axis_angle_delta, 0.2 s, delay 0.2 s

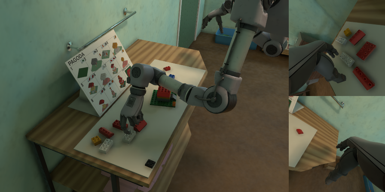R 401 -303 993, 1 -10 -100, 100 1 1, 96, tips 15 -12 123, 26 105 124, 5 106 125, -16 106 122, -40 102 103. L 315 494 842, -20 -15 -97, -3 -99 16, 71, tips 15 -4 125, 24 -90 125, 5 -90 125, -11 -40 66, -27 -37 60. Base. Camera -239 1089 1583, 52 -62 -59, -77 -64 0

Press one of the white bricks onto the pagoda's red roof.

right position: 0.0 0.0 0.0; thumb: 0.0 0.0 0.0; index: 0.0 0.0 0.0; ring: 0.0 0.0 0.0
left position: 1.4 1.8 -2.7; rotation: 0.46 -0.46 0.76 21.5; gripper: 7.1; thumb: 0.0 0.0 0.0; index: 0.0 0.0 0.0; middle: 0.0 0.1 0.0; ring: 0.0 0.0 0.0; little: 0.0 0.0 0.0
base: 0.0 0.0 0.0
